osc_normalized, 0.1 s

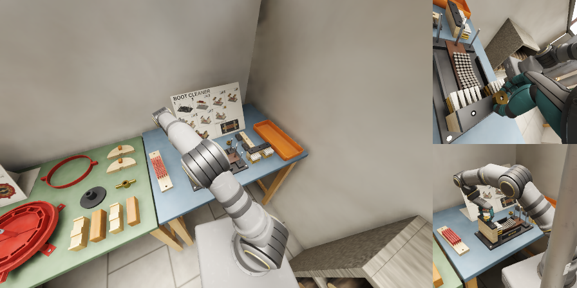R 416 154 139, 0 1 -100, -77 -64 -1, 23, tips 12 21 104, 20 57 105, 4 55 105. Base. Camera 17 141 658, 66 -16 -74, -23 -97 0

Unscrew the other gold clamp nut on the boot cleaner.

[-0.001, -0.004, 0.000, 0.005, 0.000, 0.321, 0.81, 0.000, 0.000, 0.000, 0.000, 0.000, 0.000, 0.000, 0.000, 0.000, 0.000, 0.000, 0.000]
